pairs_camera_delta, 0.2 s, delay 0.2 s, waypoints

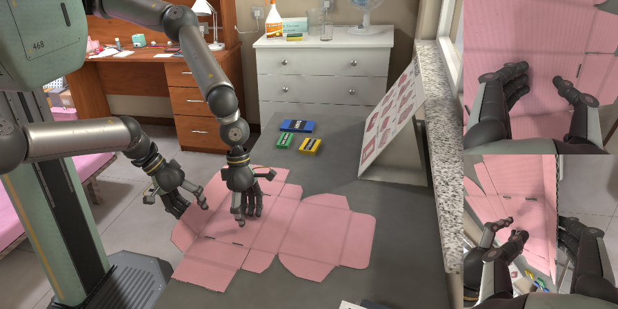R -97 142 1020, 62 72 31, -71 34 62, 43, tips 0 -30 145, 23 30 147, 0 31 147, -23 32 147. L 38 163 1025, 14 95 29, -43 32 -85, 41, tips 0 30 145, 23 -28 147, 0 -29 147, -23 -26 145. Base. Camera 1439, -10 -86 -49

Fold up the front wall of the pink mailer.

R: position x=+23 y=+0 z=-12 rotation rx=+5.1 ry=-5.8 rz=+7.4 grip=-5 thumb thumb_x=+0 thumb_y=+0 thumb_z=+0 index index_x=+0 index_y=-3 index_z=+0 middle middle_x=+0 middle_y=-5 middle_z=-1 ring ring_x=+0 ring_y=-7 ring_z=-1 | L: position x=-2 y=+9 z=+6 rotation rx=-1.3 ry=-0.1 rz=-0.2 grip=+1 thumb thumb_x=+0 thumb_y=+0 thumb_z=+0 index index_x=+0 index_y=-1 index_z=+0 ring ring_x=+0 ring_y=-11 ring_z=+5 | base forward=+0 left=+1 turn_left=+0.0
